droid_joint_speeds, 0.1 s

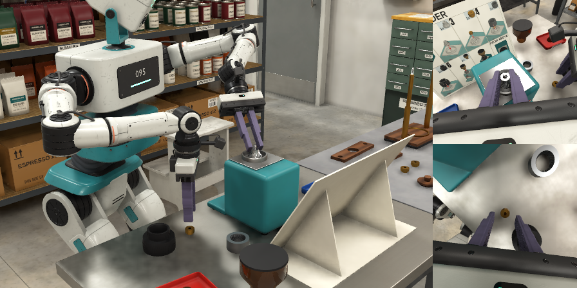R joints 85 47 -89 105 -94 88 32, 451 -211 65, 0 0 -100, 44 -90 0, 48. L joints 107 31 -105 109 61 -40 -125, 556 -37 216, 57 -54 -62, -68 -73 0, 21. Torso joints 268. Base. Camera 1128 -1237 729, -47 81 -36, 87 50 -1

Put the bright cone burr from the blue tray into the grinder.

[-0.16, -0.01, -0.07, -0.05, -0.15, -0.15, -0.03, 0.63, 0.00, 0.00, 0.00, 0.00, 0.01, 0.00, 0.00, 1.00, -0.001, 0.000, 0.000, 0.00]
